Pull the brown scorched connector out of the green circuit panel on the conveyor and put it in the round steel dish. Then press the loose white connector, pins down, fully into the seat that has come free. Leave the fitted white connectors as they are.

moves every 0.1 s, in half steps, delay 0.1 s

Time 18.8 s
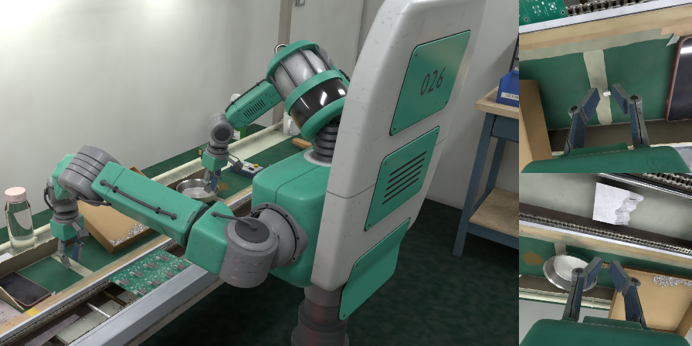C525 R470704654486598510440500420013e549604645 L383724567500600500448500414022e422628504

R459538604
R461556584503500503500
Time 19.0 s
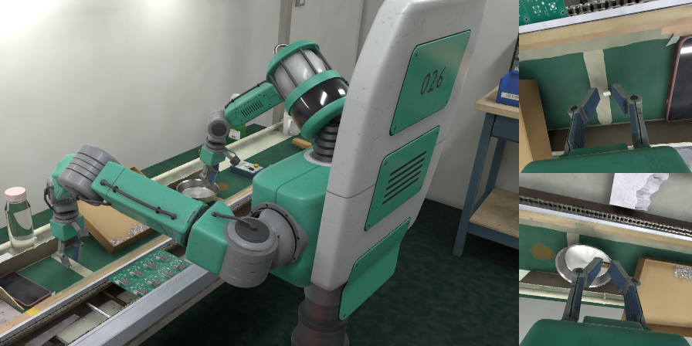C525 R466706667485598511439500421013e547613648 L383724567500600500448500414022e422628504

R472566556
R480564533
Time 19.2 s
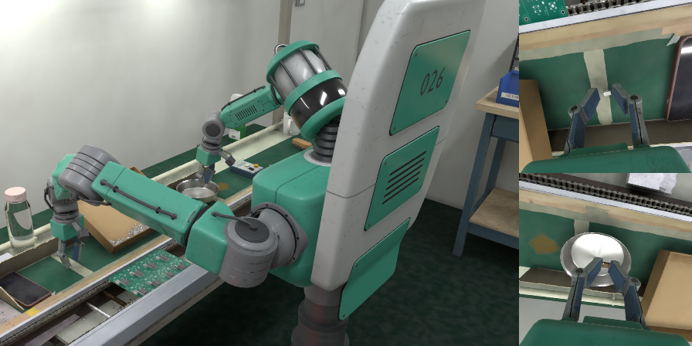C525 R463713675485598512439500421013e543621649 L383724568500600500448500414022e422628504

R488554513503498503500
R492538503503500503511
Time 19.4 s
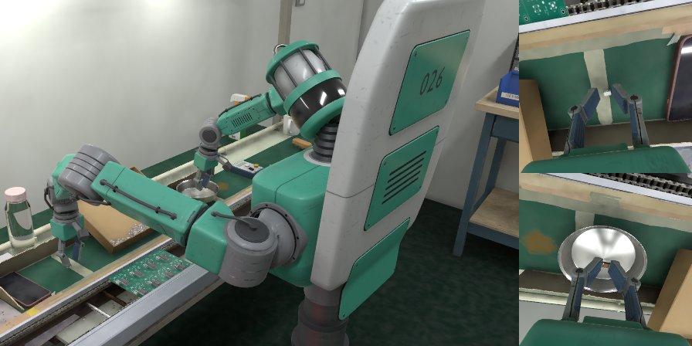C525 R461720678484598512439500421013e541627649 L383724568500600500448500414022e422628504

R497518497501500501500
hold
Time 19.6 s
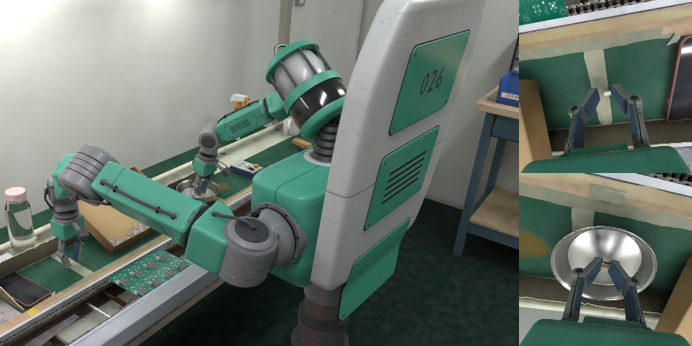C525 R460724679484598513439500421013e540629648 L383724568500600500448500414022e422627504

hold
hold
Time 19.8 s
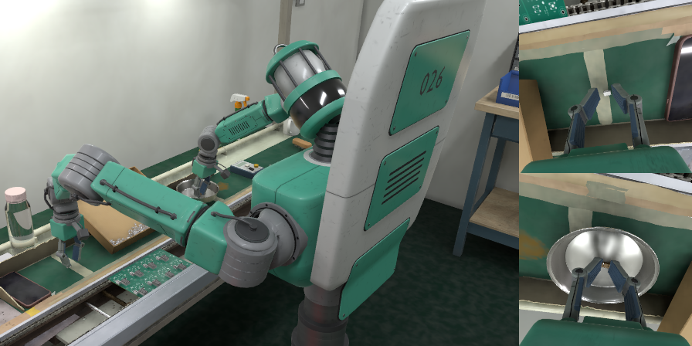C525 R460724679484598513439500421019e540629648 L383724567500600500448500414022e422627504

hold
hold
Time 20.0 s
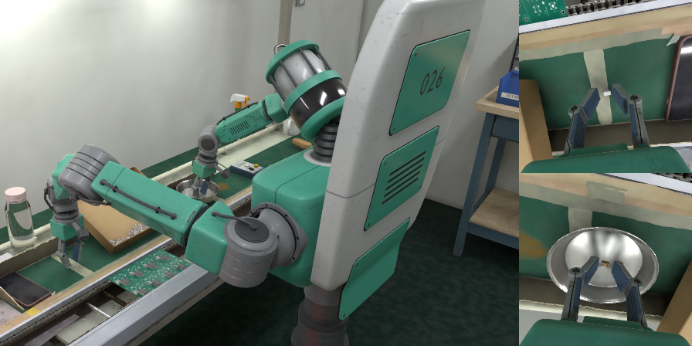C525 R460724678484598513439500421024e540628648 L383724567500600500448500414022e422628504

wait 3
R501496496
hold
hold
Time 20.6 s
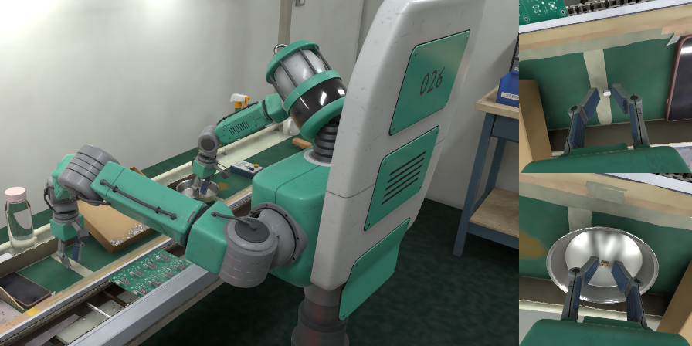C525 R460724678484598513439500421024e540628648 L383724567500600500448500414022e422628504

hold
R504468498 L501502499
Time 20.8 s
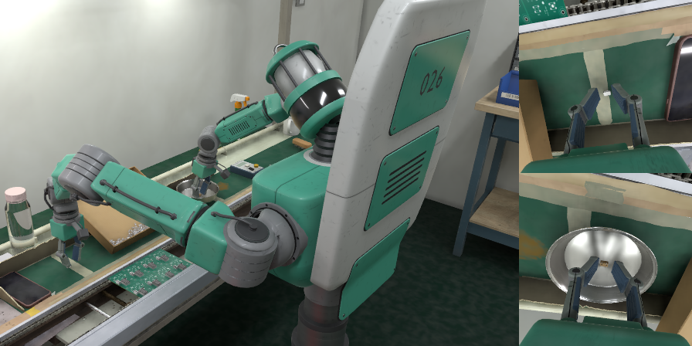C525 R460724678484598513439500421024e540628648 L383724567500600500448500414022e422628504

R507438496e513474504 L501506499499498501500
R512412490 L503510497
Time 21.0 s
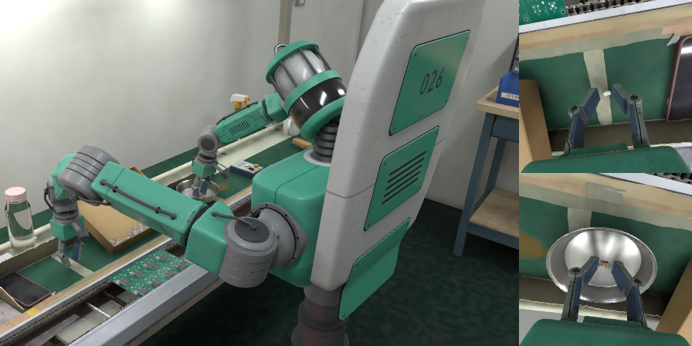C525 R460720678484598513439500421024e542624649 L383725568500600500448500414022e422628504

R519408485 L504510498
R525412482 L503510500
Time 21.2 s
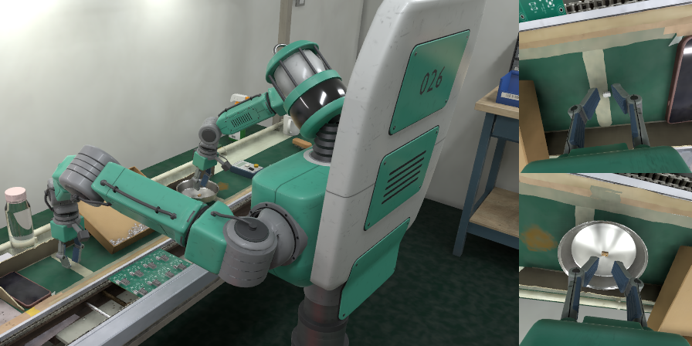C525 R461711677483598513439500421024e545618649 L383726567500600499449499414022e422629505

R528424479 L501508499
R529440478 L501506499
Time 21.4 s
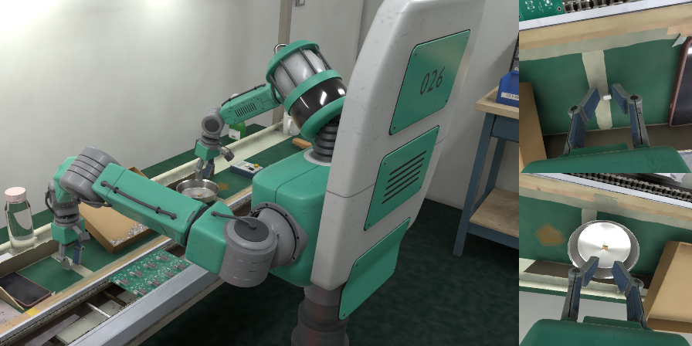C525 R464703675483598513439500421024e549611648 L383727568500600499449499414022e422630505

R526452481e527476504 L501504499
R518472487e516492504
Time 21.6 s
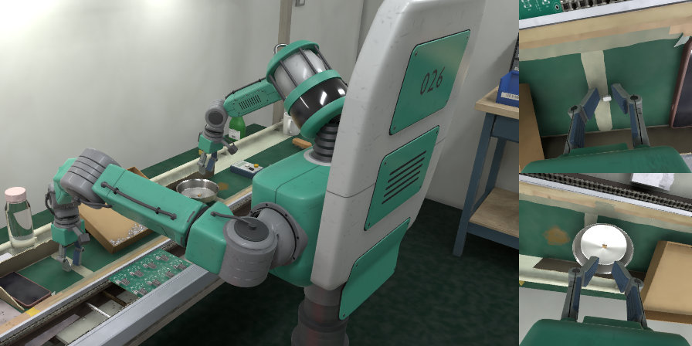C525 R467697673483598513439500421024e552607649 L383728567500600499449499414022e422631505

Re501504501 L503498500500498500500
hold
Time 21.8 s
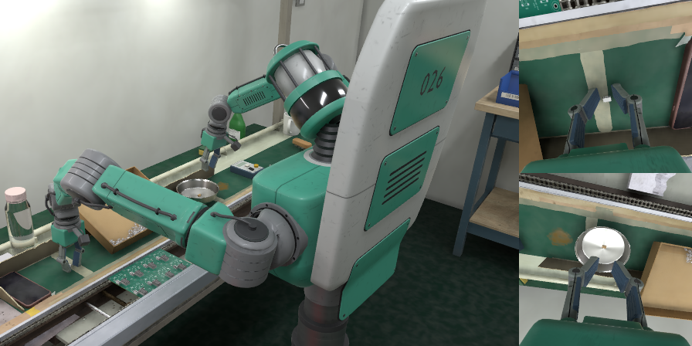C525 R468695672483598513439500421024e554606649 L383729568500600499449499414022e422631505

hold
hold
